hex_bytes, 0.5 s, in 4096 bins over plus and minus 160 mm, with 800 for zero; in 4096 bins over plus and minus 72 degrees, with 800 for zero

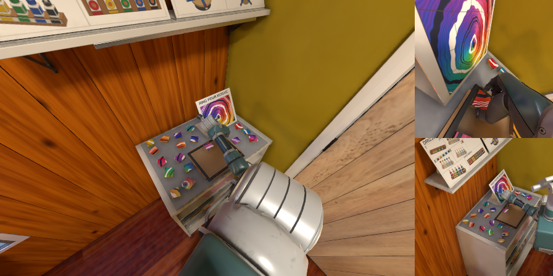R 80 660 572, 2 100 0, 75 -1 66, 25, tips 15 19 124, 15 73 126, 6 45 63, -10 43 56, -22 42 51. Base. Head -53 49. Camera 1556, 0 76 65, 100 0 0

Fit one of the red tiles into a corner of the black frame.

81181D807800800800B4C7F575C8187F089C81D800800800800800800800800800800800800800800
